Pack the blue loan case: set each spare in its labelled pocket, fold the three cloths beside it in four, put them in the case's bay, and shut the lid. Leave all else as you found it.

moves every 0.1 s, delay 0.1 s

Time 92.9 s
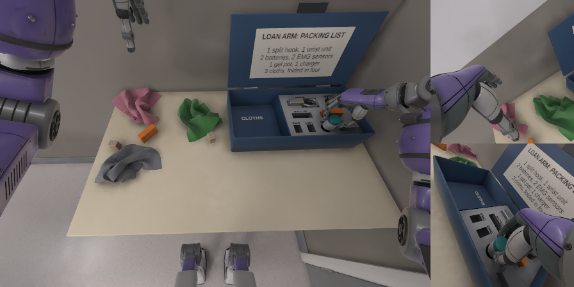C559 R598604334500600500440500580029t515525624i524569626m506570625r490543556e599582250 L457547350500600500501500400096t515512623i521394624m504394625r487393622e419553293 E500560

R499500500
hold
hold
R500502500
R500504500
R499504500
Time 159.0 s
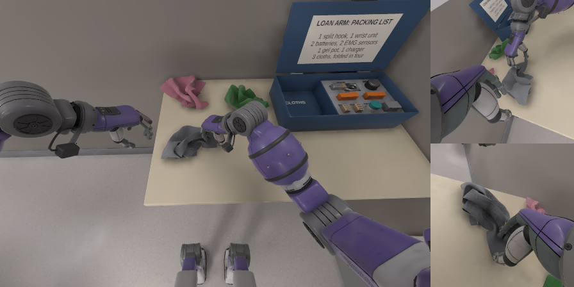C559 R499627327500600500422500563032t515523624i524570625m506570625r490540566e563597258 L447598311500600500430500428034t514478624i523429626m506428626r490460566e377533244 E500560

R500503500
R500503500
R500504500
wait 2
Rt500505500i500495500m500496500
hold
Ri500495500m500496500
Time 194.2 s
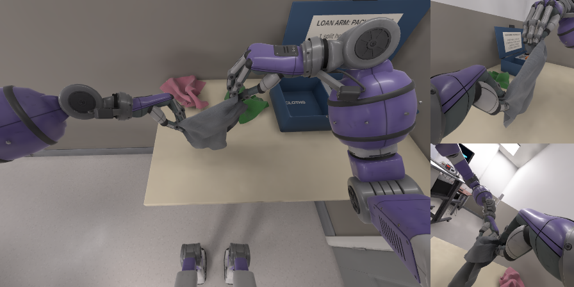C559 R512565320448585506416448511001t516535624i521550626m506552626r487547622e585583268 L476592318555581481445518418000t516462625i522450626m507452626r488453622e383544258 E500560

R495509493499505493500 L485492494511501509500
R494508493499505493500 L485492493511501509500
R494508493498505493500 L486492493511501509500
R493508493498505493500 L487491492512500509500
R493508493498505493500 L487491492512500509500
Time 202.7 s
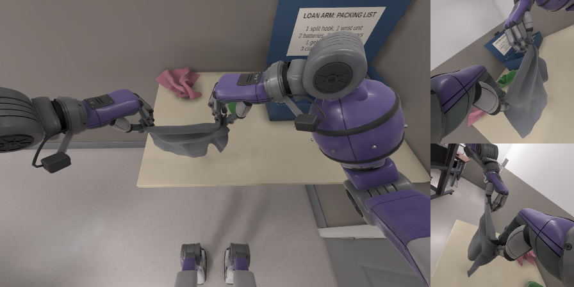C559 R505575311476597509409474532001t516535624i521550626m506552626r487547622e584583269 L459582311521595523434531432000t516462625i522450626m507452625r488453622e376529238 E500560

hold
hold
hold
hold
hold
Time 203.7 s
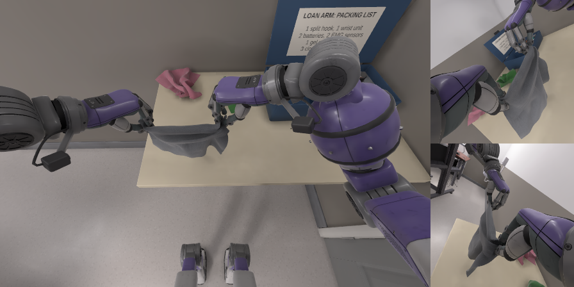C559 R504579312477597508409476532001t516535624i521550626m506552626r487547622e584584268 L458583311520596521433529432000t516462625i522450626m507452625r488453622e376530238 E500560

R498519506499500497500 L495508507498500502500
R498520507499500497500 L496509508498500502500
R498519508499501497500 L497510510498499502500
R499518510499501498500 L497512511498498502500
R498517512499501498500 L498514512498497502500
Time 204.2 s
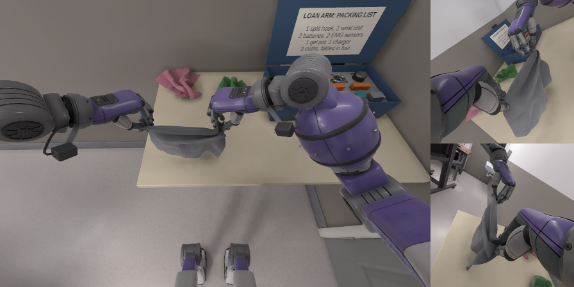C559 R503589316482598506408481533001t516535624i521550626m506551626r487547622e582586267 L456588316517597517433524430000t516462625i522450626m507452625r488453622e377533242 E500560

R498517514499501497500 L498515514498497502500
R498516516 L498517516498497502500
R498515516500501498500 L498517516498497502500
R499515517499501497500 L499517517498497502500
R499516517499501497500 L499518518498497503500
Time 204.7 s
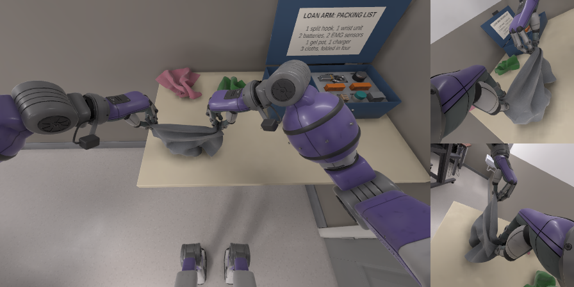C559 R503598324487599505407486535001t516535624i521550626m506551626r487547622e579586269 L455597324513598514436519425000t516462625i522450626m507452625r488453622e379539250 E500560

R498515518499501498500 L499518518498497503500
R498515517500501498500 L500517517498497502500
R499515517500501497500 L500516516497496502500
R499515516499501497500 L500516516497496502500
R499514516499501497500 L499515517497496502500
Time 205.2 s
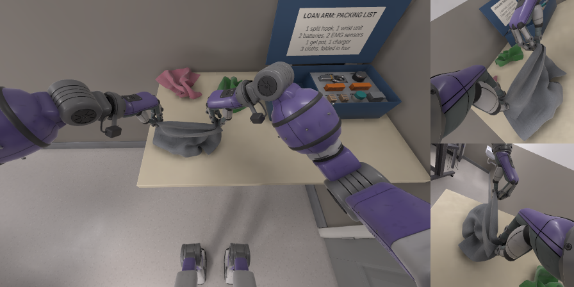C559 R502606333491600503408491537001t516535624i521550626m506551626r487547622e575585273 L455606333508599510441512420000t516462625i522450626m507452625r488453622e384546258 E500560

R499514517499502497500 L499515517497496502500
R499514517499502498500 L500514517497496503500
R499515517499501498500 L500514517497496503500
R499514517499501497500 L500514518497496502500e511505516
R499514518500502497500 L500514518497496502500
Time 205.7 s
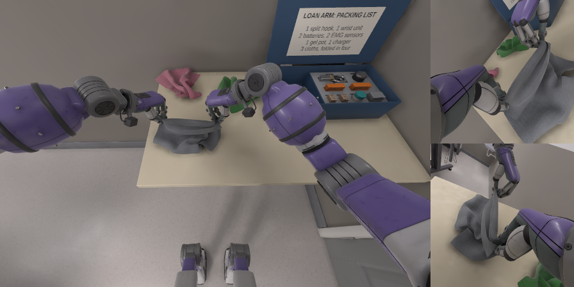C559 R502614342496600501408496539001t516535624i521550626m506551626r487547622e569583278 L454614342503600504446505416000t516462625i522450626m507452625r488453622e390550267 E500560

R499514518500502497500 L500513518498496502500
R500514517499501497500 L500513518498497502500
R500513517 L500513518498497502500
R500513518500501500500 L500513518499497501500
R500512517 L500512517
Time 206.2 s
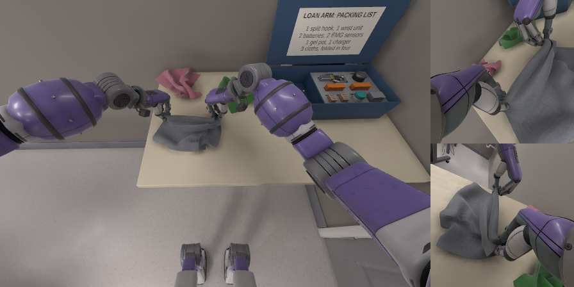C559 R501621352500600500409500541001t516535624i521550626m506551626r487547622e563581283 L454621352500600500452500413000t516462625i522450626m507452625r488453622e397554274 E500560

R500511516 L500511516501498500500
R500509513 L500509512
R500506509 L500507509500499500500
R500503505 L500503505
hold
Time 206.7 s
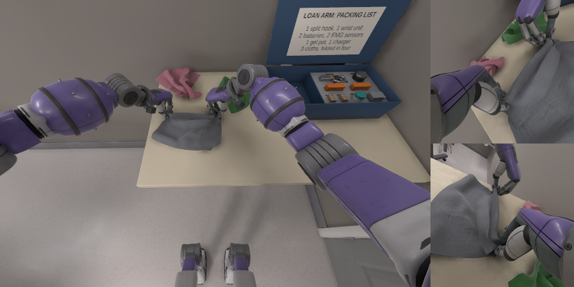C559 R501625358500600500409500542001t516535624i521550626m506551626r487547622e559578286 L454625358500600500453500412000t516462625i522450626m507452625r488453622e401557278 E500560

R500500500 L500500500
hold
Rt503532486 Lt503468485i497520491m498510495
Rt501519493i499493497m498499498r499509501 Lt502481491i499507496m498500498r498491501
Rt499493500i500516501m498513500r499523502 Lt500507499i500485501m498478502r498477502
Rt499477500i500528501m498531500r498533501 Lt499527500i500468500m500466501r499469500
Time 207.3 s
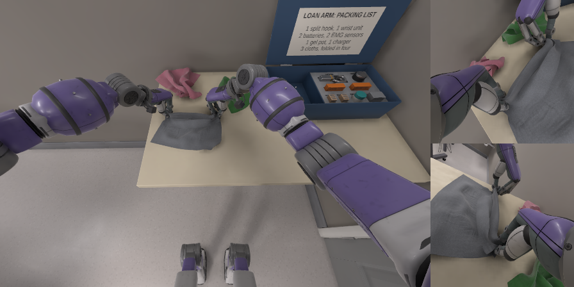C559 R501625358500600500409500542002t515535624i521551626m505553626r487552622e559578286 L454625358500600500453500412000t516461624i522449626m504451625r487448622e401557278 E500560

Rt500471500i500530500m499529500r500527499 Lt499533501i499468500m500471500
Rt500479500i500518499m500519499r502515498 Lt500524500i499480499m500486498r502488498
Ri500510498m500507499r502507498 Lt500509499i499492499m500493499r501491499
Ri500505499 Lm500496500
Li500499500
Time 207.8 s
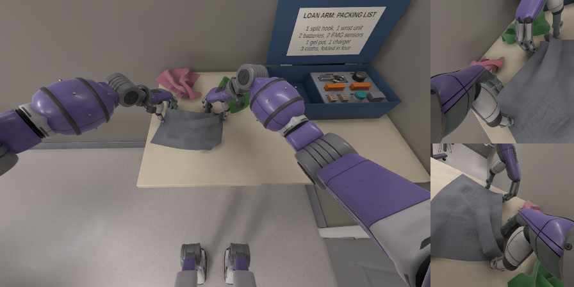C559 R501625358500600500409500542059t515509624i521582625m504584625r488584622e559578286 L454625358500600500453500412059t515491624i521416625m504418625r487418622e401557278 E500560

Rt500501500
hold
R500499500 L501499500
hold
R500499500 L500498500
R500498500 L500498500
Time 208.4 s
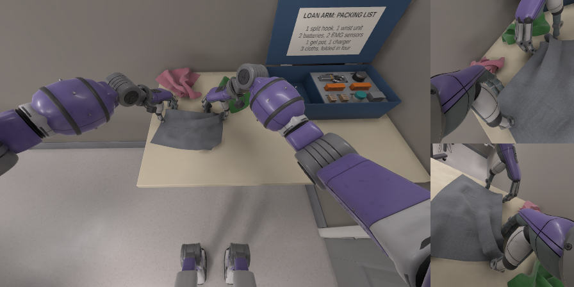C559 R501625358500600500409500542060t515509624i521584625m504584625r488585621e559578286 L454625358500600500453500412060t515491624i521416626m504416625r487415622e401557278 E500560

L500498500
R500498500 L501498500
R500497500 L500497500
R500496500 L500497500
R500495500 L500496499
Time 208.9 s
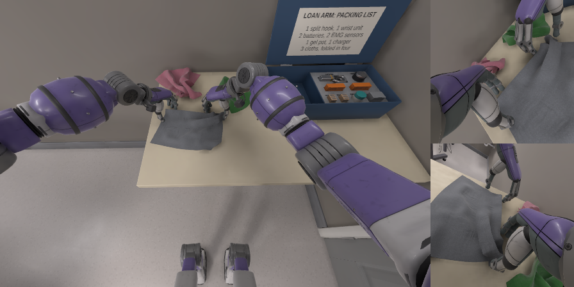C559 R501624358500600500409500542060t515510624i521584625m504584625r488585621e560578286 L454624358500600500453500412060t515491624i521416626m504416625r487415622e401556278 E500560

R500494500 L500494500
R500491500 L500490500
R500488500 L500487500
R500485500 L500485500
R501485500500501500500 L499485500
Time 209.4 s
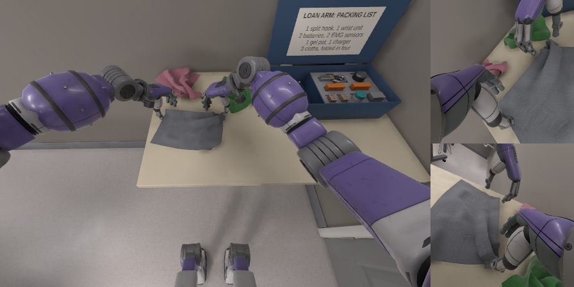C559 R501618358500600500409500542060t515510624i521584625m504584625r488585621e561577287 L454618357500600500453500412060t515491624i521416626m504416625r487415622e399554277 E500560

R501486498500505500500 L499486498
R501486495500510500500 L498487495500499500500
R502487487500513500500 L497487490500498500500
R504488481500515500500 L495487485500498500500
R505488476500516500500 L493488479500498500500e484489486
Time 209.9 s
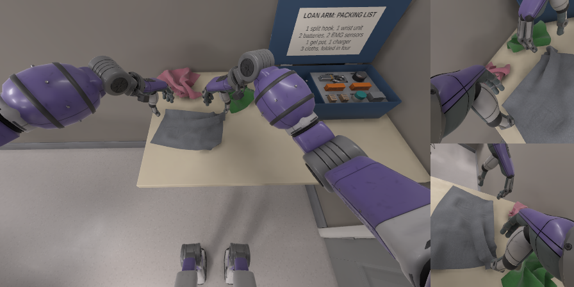C559 R503611353500600501418499558060t515510624i521584625m504584625r488585621e565580282 L453611353500600500455500411060t515491624i521416626m504416625r487415622e395551274 E500560

R506489471499515500500 L491489474500498500500
R507489467499515500500 L490488471500498500500
R507489467500514500500 L490490471499498500500
R504493479500509500500 L494493482
R502498493 L498498494
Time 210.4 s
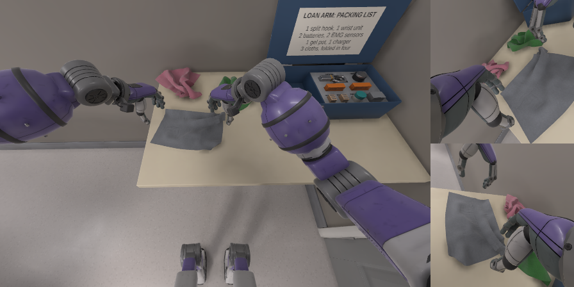C559 R506605338500600501435499576060t515510624i521584625m504584625r488585621e571587273 L448605340500600501458500409060t515491624i521416626m504416625r487415622e387546265 E500560

R500501500
hold
hold
hold
R498501499500502500500 L501501498500499500500
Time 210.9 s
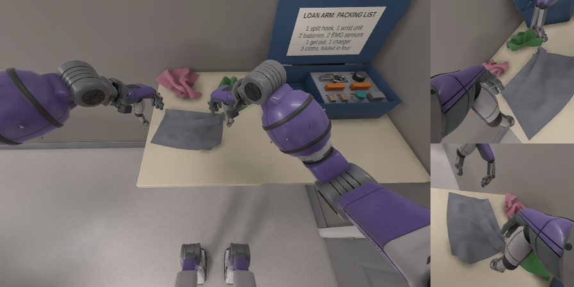C559 R506605338500600500435500576060t515510624i521585625m504584625r488585621e571587273 L448605340500600500458500409060t515491624i521416626m504416625r487415622e387546264 E500560

R496502498500505500500 L502502496500498500500
R493504495500509500500 L502504494500497500500
R492506495500511500500 L503506494500496500500
R492509495500513500500 L503510494500496500500
R492512495500514500500 L503513494500495500500
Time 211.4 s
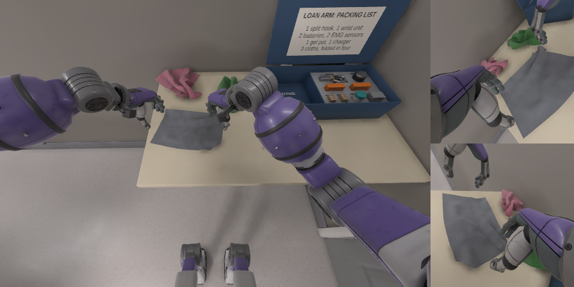C559 R503608336500600500449500586060t515510624i521585625m504584625r488585621e567590270 L450608337500600500464500407060t515491624i521416626m504416625r487415622e387547263 E500560

R492514495500514500500 L503514494500495500500
R493516495500514500500 L502515495500495500500
R494517496500514500500e491506492 L501516497500495500500
R496517497500514500500e496502496 L500518498500496500500
R497519498500512500500e497502496 L501519499500497500500
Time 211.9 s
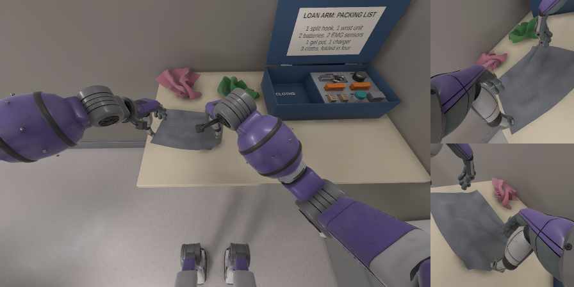C559 R499617334500600500474500596060t515510624i521585625m504584625r488585621e561594265 L451617335500600500472500404060t515491624i521416626m504416625r487415622e388552263 E500560

R497520498500509500500e498502497 L501520500500498500500
R498518498500507500500e500501499 L500518500
R499513499500505499500e502499501 L500513500
R500508500 L500508500500499500500
hold
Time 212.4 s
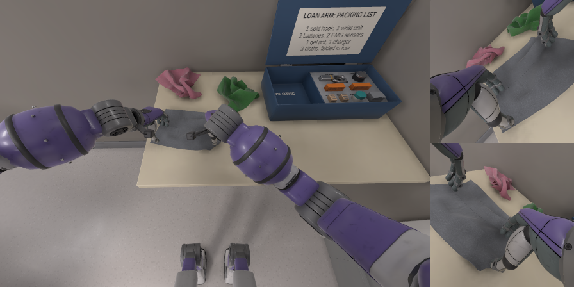C559 R498625333500600500485500599060t515510624i521585625m504584625r488585621e561594265 L451625335500600500475500403060t515491624i521416626m504416625r487415622e390556263 E500560

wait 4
L499499500
hold
hold
hold
R499502500t500505500i500495500m500495500r500495500 L500503500t500495501i500505500m500505500r500505500
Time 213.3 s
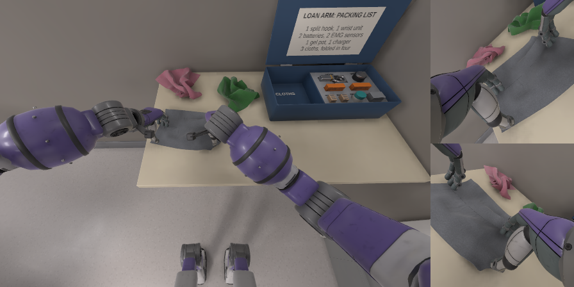C559 R498625333500600500485500599060t515510624i521585625m504584625r488585621e561594264 L450625335500600500475500403060t515491624i521416626m504416625r487415622e390556263 E500560

R498504499t500508500m500498500 L500505498
R498505499t500502500i500498500r500498500 L500506497t500499500i500500499m500501500
R498505499t500503500i500498500m500499500r500496500 L499505497t500493499i500502499m500501499
Rt501512499i500492500m500495500r500494500 Lt500499500i500501500m500501500
Rt500502500i500499500m500499500r500498500 Lt500496500i500504501m500502500
